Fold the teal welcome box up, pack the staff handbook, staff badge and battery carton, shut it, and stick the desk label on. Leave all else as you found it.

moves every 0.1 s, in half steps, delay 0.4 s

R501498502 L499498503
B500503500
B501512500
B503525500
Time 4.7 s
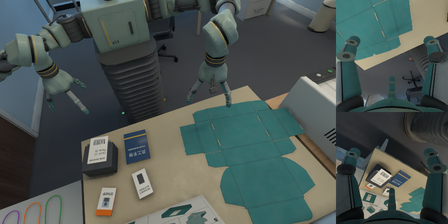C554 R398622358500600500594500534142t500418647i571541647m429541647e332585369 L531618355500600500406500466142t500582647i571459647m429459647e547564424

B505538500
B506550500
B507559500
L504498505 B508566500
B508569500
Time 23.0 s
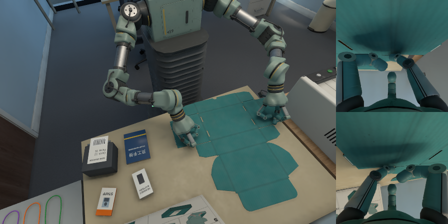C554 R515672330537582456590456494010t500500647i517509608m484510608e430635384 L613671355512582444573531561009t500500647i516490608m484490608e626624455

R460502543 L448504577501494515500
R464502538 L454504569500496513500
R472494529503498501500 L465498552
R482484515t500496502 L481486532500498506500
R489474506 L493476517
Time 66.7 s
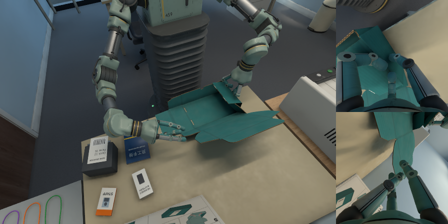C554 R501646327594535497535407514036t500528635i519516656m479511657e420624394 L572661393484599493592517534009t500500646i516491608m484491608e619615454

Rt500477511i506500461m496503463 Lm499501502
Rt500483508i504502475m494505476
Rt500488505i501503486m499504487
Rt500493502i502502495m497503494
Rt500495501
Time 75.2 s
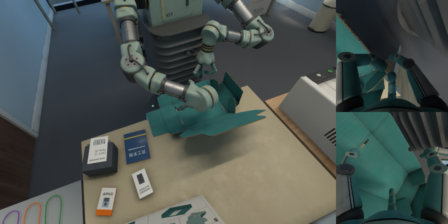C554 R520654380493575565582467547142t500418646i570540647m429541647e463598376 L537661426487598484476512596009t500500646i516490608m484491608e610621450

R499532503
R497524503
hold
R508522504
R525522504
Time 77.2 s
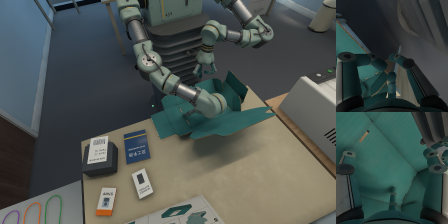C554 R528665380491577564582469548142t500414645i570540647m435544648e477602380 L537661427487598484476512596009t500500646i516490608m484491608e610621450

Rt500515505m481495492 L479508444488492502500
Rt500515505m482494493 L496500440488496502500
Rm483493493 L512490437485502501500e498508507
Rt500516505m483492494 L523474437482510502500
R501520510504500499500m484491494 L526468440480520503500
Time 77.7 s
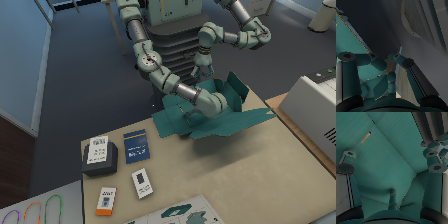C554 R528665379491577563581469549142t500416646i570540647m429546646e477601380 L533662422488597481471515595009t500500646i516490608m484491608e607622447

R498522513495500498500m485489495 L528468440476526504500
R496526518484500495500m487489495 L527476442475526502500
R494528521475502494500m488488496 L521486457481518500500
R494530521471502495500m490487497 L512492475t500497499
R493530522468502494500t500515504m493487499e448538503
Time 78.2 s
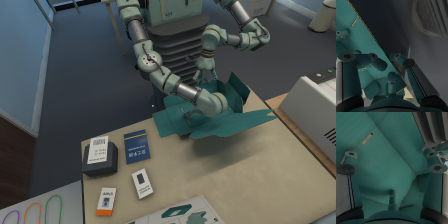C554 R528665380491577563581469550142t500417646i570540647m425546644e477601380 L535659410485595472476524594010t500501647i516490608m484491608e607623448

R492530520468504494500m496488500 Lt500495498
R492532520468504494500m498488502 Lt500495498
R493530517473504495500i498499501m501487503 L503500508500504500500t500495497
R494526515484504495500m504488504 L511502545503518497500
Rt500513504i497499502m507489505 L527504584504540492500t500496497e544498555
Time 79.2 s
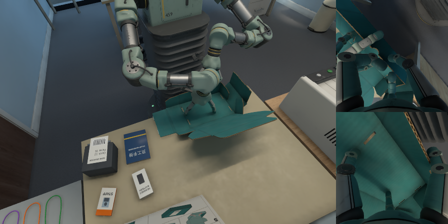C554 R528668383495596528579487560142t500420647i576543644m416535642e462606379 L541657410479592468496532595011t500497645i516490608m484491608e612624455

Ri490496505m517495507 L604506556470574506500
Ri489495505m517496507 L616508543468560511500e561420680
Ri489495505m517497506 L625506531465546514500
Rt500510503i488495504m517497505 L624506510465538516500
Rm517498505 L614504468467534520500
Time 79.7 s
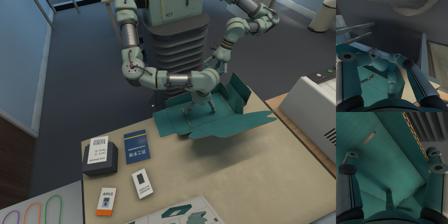C554 R528668382496596528580486559142t500420647i575542645m420535644e461607379 L553659427467591476549538578009t500500647i516490608m484491608e628619481

Rt500509503i489496504m515498504 L596502423471534520500
Rm514500503 L578502387477530519500
Rt500508502i492498503m513501503 L557500369484526514500
Ri493498503m512501503 L527504362489522510500
Rm509500502 L502506370492518507500
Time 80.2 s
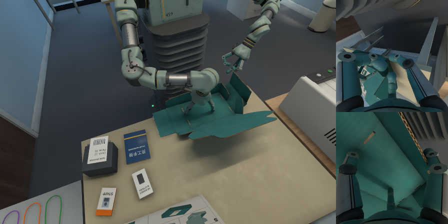C554 R528668383497596528580485559142t500420648i570540647m428536647e461607379 L576660433450582472566557548009t500500647i516490608m484491608e638603510

Rt500507502m508500502 L489506406
Rt500506502i493498503m506500502 L491504448498506501500
Rm505499502
Ri493497503m503499501
Rt500505502m502499501
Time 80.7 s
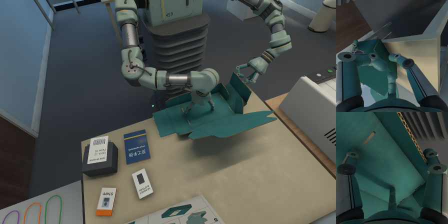C554 R528668382497596528580486558142t500420647i570541647m434540648e461607379 L586661406436572473566570528009t500500647i516490608m484491608e634612494

Rt500505501m501500500 L497498499
R494522508504500501500t500505501i494497502m501500500 L497498491499502498500
Rt500504501i495498502m500501500 L498500475499508498500
R494522508503500501500m499501500 L493502467501510497500
R494522508501500502500m498502500 L485504463501512497500
R494524508500500500500t500503501i496498502m497502499 L472504467
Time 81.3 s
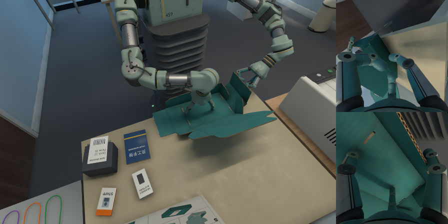C554 R528668383497596528580485559142t500420647i570541647m434540648e461607379 L585662402435572474567570527009t500500647i516490608m484491608e632614487

R494524508500500500500m496502499 L464504474
Ri497498502m495502498 L457496481502502493500
R494522506t500503502 L452484485504500486500
Rt500503502m496501498 L452472485509500471500
L452468485514500459500
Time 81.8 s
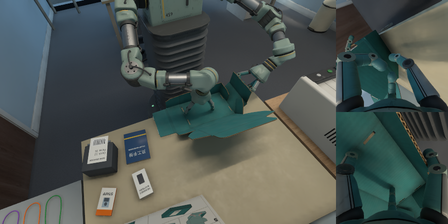C554 R528668383497597526579486559142t500419647i570541647m433540648e460607379 L584663397435573478569569523009t500500647i516490608m484491608e630616480

R492520503504502501500m497501499 L457468485518500447500
L462472488520500440500
L470476491520500436500
Rt500503501 L474482492520500434500t500498499
Ri494499502m498499499 L478486493522500433500
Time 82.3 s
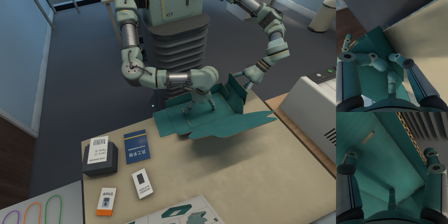C554 R528668383497597524579488560142t500418647i572541647m430541647e461607379 L577661394441578481575562524009t500500647i516490608m484491608e628614472

Rt500502501 L480492492522500433500
L485500494517500445500
Ri495499501 L490512495512500462500i501500501
R492520503m498499500 L496524499505498484500e473512476
Rm498498500 L498530501500498500500
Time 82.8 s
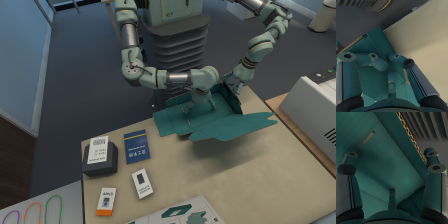C554 R528668383496597524579488560142t500418647i571541647m429542646e461607379 L571657392481598494593520530009t500500647i516490608m484491608e624602452

Ri498500501 L499534503498500511500i500500501
Rt500501500 L501538502495500516500
Ri499500501m499498500 L503538503496500514500
hold
Ri498499501m499497500
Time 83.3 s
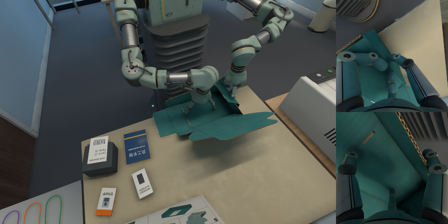C554 R528668383496597524579488560142t500418647i568540647m429542646e461607379 L570658391505600501595495531009t500500647i517491608m484491608e616598440

hold
Rm500497501 Li499501503m500500502
Lm500500503
Rt500502501
Li498501503
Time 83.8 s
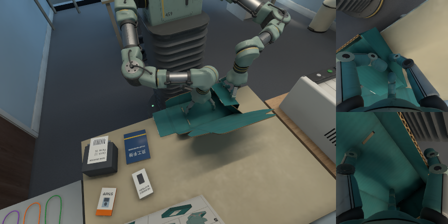C554 R528669384496597523579488561142t500418646i571541646m428542646e461607379 L569660391495600498595505531010t500500647i517490606m484490607e618602444

R492514501 Lm499501503
R492492501t500503501m501497500 Li498501504
R492462501
R494422500m502497501 Lm500501503
R496386493504504494500t500499500i499499501m501500501 Li497501504
R484376478503508484500i501500500m500502501 Li497501504m499501504
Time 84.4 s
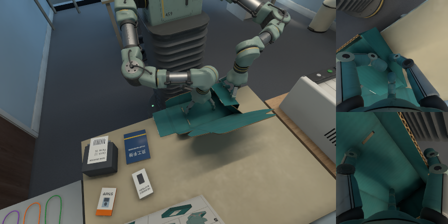C554 R528669384496597523579488561142t500418646i571541646m428541646e461607379 L569660391495600497595506531010t500500647i517490607m484490607e619602445

R467390454502516470500i502500499m500502500
R444424424502524451500
R428456402503530435500 Li497502502
R418480389503534427500i501501500
R416490383502536425500
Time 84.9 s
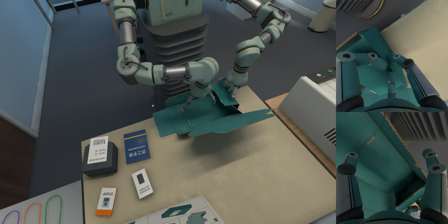C554 R527655383499597526580485559142t500419647i569540648m429540647e458600376 L569660391495600498595506531009t500500647i517491609m484491608e619602445

R416494383501538423500 Lm499500502
R418496382499538424500 L506530504t500501500i497501501
R418496382499538424500
R418498382499538424500
R418498382501538423500e474568560 Lt500499500m499499501
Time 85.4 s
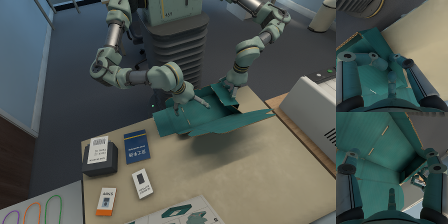C554 R515645365541588524577452543142t500418647i571541647m429541647e429606381 L569660391495600498595506531008t500500647i516491609m484491609e619602445

R425500392501536428500 Li497500501
R446500423499526448500
R472500457499516471500
hold
R501500497
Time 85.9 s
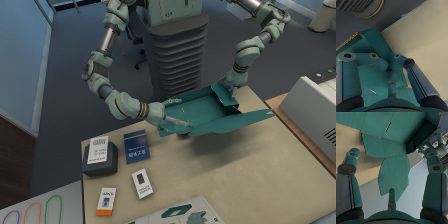C554 R502643344580559511554421527142t500418647i571541647m429541647e412619394 L569660391495600498595506531009t500501647i516491609m484491609e619602445

hold
hold
Rt500507503i496498502m504498502
Rt500535510i481491507m518490507
Rt500567507i461481510m536479510
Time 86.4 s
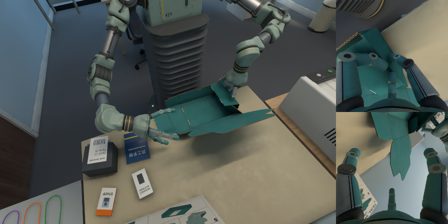C554 R494642332594534498533408521142t500418647i571541647m429541647e413624398 L569660391495600498595506531009t500500647i516491608m484491608e619602445

Rt500588490i452476507m545473507
Rt500579473i459479501m541476501 Lm500499503
Ri475487498m525485499
Rt500515490i492496499m506496500 Lt500500499
Rt500501499i499499499m501499499
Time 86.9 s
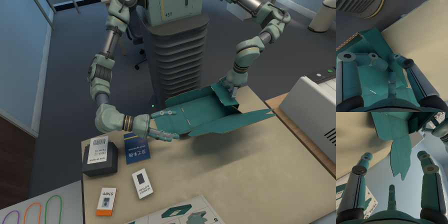C554 R494642332594534498533408521099t500454657i554533654m445532654e413625398 L569660391495600498595506531009t500500647i516491608m484491608e619602445

Rt500492506i496496492m505497491
Rt500480511i493493474m509495474 Lt500500501
Rt500474512i501497460m501500459 Lt500500501i496500502
Ri507501466m495504466
Rt500482508i504504476m495506476
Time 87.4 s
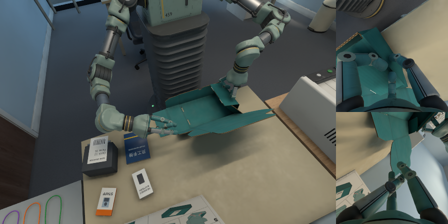C554 R494642332594534498533408521032t500530634i515514656m481510656e413625398 L569660391495600498595506531009t500500646i516491608m484491608e619602445

Rt500490504i503503492m498503489 Lm500499502
Rt500496501i503502497m497502497
Ri501501497m499501499
R509504484
R519514457i500500499
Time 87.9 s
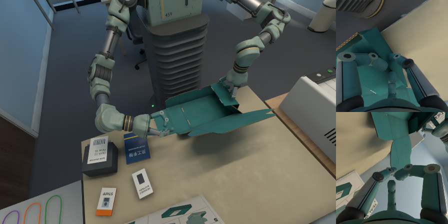C554 R494642332594534498533408521008t500504646i514508613m486508612e413624398 L569660391495600498595506531009t500500647i516491608m484491608e619602445

R535522435 L504530505
R548526424503500501500 L504530507
R564522440
R578516467
R576508493 Lm501499502
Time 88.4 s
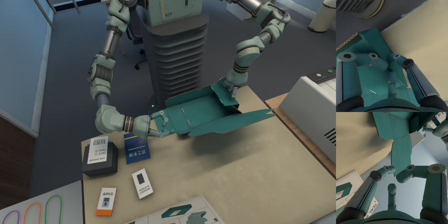C554 R494643330594534498533408521009t500500647i516509608m484510609e415624397 L569660391495600498595506531009t500500647i516491608m484491608e619602445

R564502508
R548500511 L504528507
R541500514
R527492518498494501500 Li497501502
R512478528496486499500 Lm501500501
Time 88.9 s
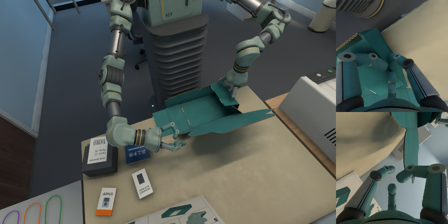C554 R506647320594534499533408520009t500500647i516509608m484510609e431620388 L569660391495600498595506531009t500500647i516491608m483490609e619602445

R498466539493476498500 Lm502500501
R490460546492472496500
R488460551491470492500
R486464553490472491500 Lm502500500
R485468556489474487500
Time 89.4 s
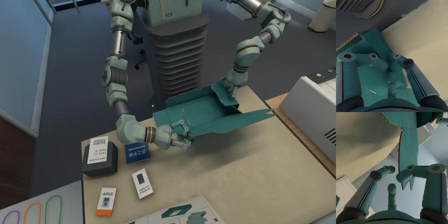C554 R514647323594534501533408522009t500500647i516509608m484510609e434622388 L569660391495600498595506531009t500500647i515490608m483490609e619602445

R487474560487474486500
R485478562485474486500
R485482562483472487500 Li498502501
R490486550485478488500t500501499
R495492534 Lm502500500
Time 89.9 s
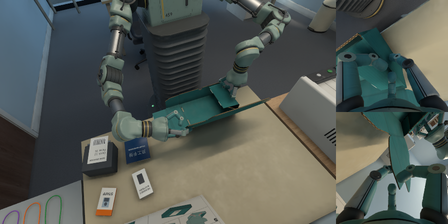C554 R511640331594531514526409532010t500499647i516509608m484510609e429620388 L569661391495600498595505531009t500500647i515490608m483490609e619602445

hold
R500498506497498499500t500502499
R501498504498498501500
R503498501
hold
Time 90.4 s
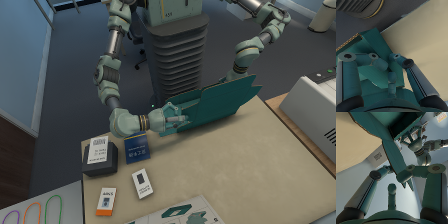C554 R508637343593525528510411544009t500499647i516509608m484510609e424621391 L569661391495600498595505531009t500500647i516491608m483490608e619602445

Rt500501500
Li498501501m503500500
hold
L506524506501502502500
L506520506498502507500
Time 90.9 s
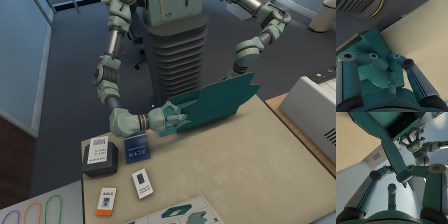C554 R508637344593525529509411546009t500500646i516509608m484510609e424621391 L569661391495600498595505531009t500500647i516491608m483491608e619602445

L508520506497500510500
L508518506495500510500m501500501
L508514506496500512500t500500499i498501502
R501498504 L508514506495500510500m500501501
R499498509499498498500 L508512506498500507500t500499499i499501501
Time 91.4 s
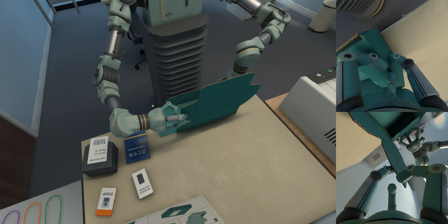C554 R508637344593525529509411545009t500501647i516509608m484510609e424621391 L569661391494600498595507531008t500500647i516491608m485490608e619603446

R498498511497496499500t500499500 Lm500502500
Lt500499500
Lm499502500
Li500502500m499502500
hold
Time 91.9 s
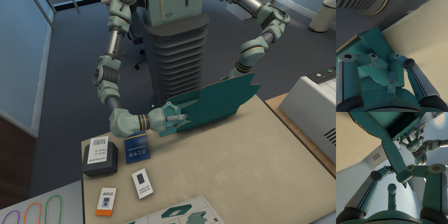C554 R508637344593525529509411545010t500501646i516509608m484510609e424621391 L569661391485599495594515530009t500501646i515490609m485489609e621605450

L503512503i500502500m499502500
Lm498502500
L503512503t500498499
Lm498501501
Li500501501
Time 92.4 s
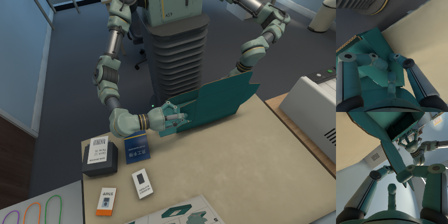C554 R507637345592524530508412546009t500500646i516509608m484510609e423621391 L570661392485599495594516530008t500500647i515491609m485490608e622605450

hold
Lm498501502
Rt500500501 Li501500501
Lm498500502
L501516502
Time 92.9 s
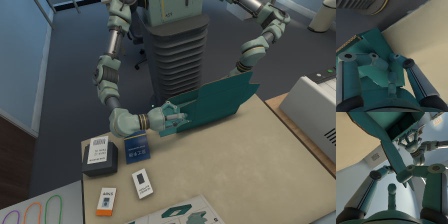C554 R507637345592524530508412547009t500500646i516509608m484510609e423621391 L570661392485599495594516530008t500501647i516491608m484491607e622605450

R504498499500502500500e511504501 L498520501500500500500t500498499m498500502
R507500483506508504500e518502496 Lm498500503
R504502467511516507500t500501499
R481502458511516509500 Li500501502
R454502457508512506500t500500499
R431500464 Li500501503
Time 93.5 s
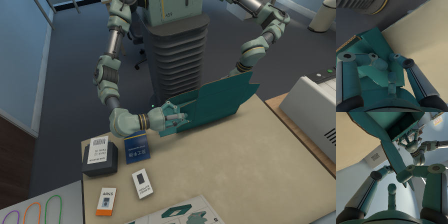C554 R508637345592524530508412547009t500500648i516509608m484510609e423621391 L569661391485599495594516530009t500500647i516491607m484491607e621605450

R425500471
R445498483
Lm498500503
Lt500497499
R500498500 Li501502503
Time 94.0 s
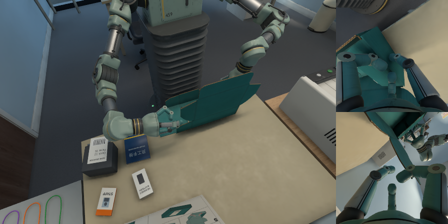C554 R503637338593526524515410541009t500500646i516509608m484510609e424619389 L569661391484599494594517530009t500500647i516490607m484491608e621605450

hold
Lm497501503
hold
R492494526485494499500
R476488567461484496500 Li500503502
R467480608435476495500
R469474633416468495500
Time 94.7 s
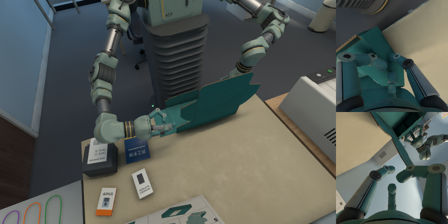C554 R496637335593526524515410540009t500500646i516509608m484510609e422617389 L569661391484599495594517530009t500500647i516490608m484490608e621605450

R488474637403464495500e404516577
R509476632396460498500
R530484619391456497500 Lt500497498i501503501
R543490602389452498500
R553496586387450496500
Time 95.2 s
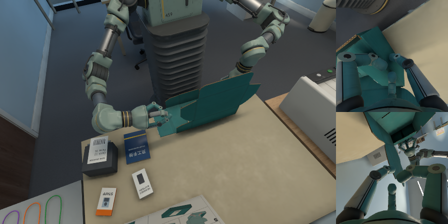C554 R492635348592531525508424565009t500500646i516509608m484510609e409620397 L569661391484599495594517530009t500500647i516490609m484491609e621605450

R559500575387448496500 Lt500497498m498500502
R564502569387448498500
R570502563389446498500
R576504556392442499500
R584504549394436498500
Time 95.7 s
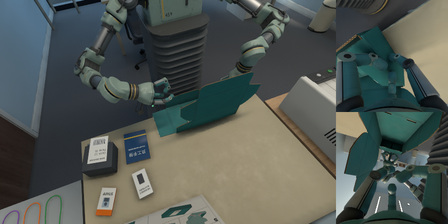C554 R496633370585548522482487598009t500500646i516509608m484510609e398620406 L569661391484599495594517530009t500500647i516491608m484491609e621605450

R592506540398430499500
R602508533403426499500
R612510525406420498500 Lt500496498
R623514521409416499500 Lm499500502
R632520514414414496500 Li500503501
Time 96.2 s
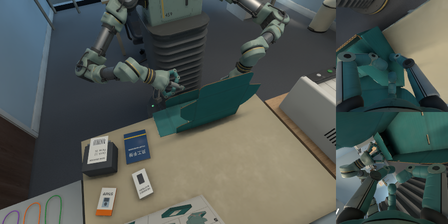C554 R509635382579560512450554568009t500500646i516509608m484510609e402620403 L569661391484599494594517530009t500501647i516491608m484491608e621605450

R637528510420414494500
R636540502432420492500
R632554495444428490500e633502474
R600558491461446492500
R557552489479466494500 Lt500496498
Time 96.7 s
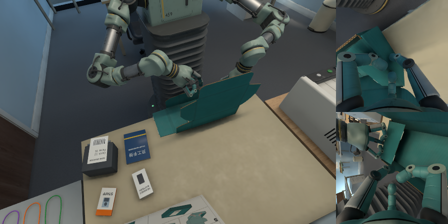C554 R531637387574566513434575491009t500500646i516509608m484510609e421618390 L569661391484599495594517530009t500500647i516491608m484491608e621605450

R516548492
R494552494 Lm499499502
R491560499499500498500 Lt500496498
R498564501
R512564504 L501512502
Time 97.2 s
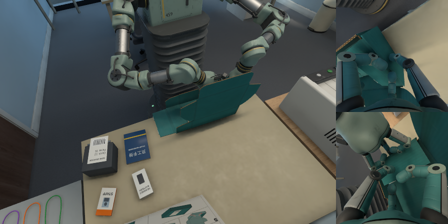C554 R554647387570568521455565439009t500500646i516509608m484510609e444618384 L569661391484599494594517530009t500500647i516491608m484491608e621605450

R524562509 L501502502
R529556511t500501500 L501492502
R527544510 L500482500
R525530511 L500478500
R523518511 Li499500500m500500499
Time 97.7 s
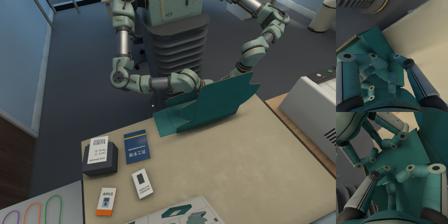C554 R554658386570568522457565437010t500499647i516509608m484510609e444623387 L569661391484599494594517531009t500500647i516490608m484490608e621605450

R523510513 L496486501i500498499
R525504512 L492492501500502500500i500497499
R527500512t500496503 L489494498m500500499
R529496511t500494504 L484496497
R532494512
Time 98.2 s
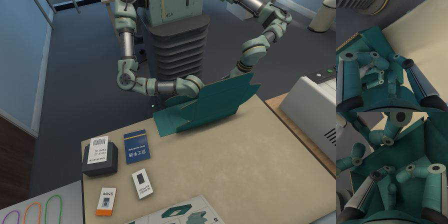C554 R558666387570568522457565437010t500502646i516509608m484510609e449627390 L570660391485599495594516530010t500499646i516493609m483490610e622603449

R534490512t500491506 Lt500491496
R529490511t500486508
R524492509t500483510 Lt500488494
Rt500480511
Rt500480511 Lt500486493
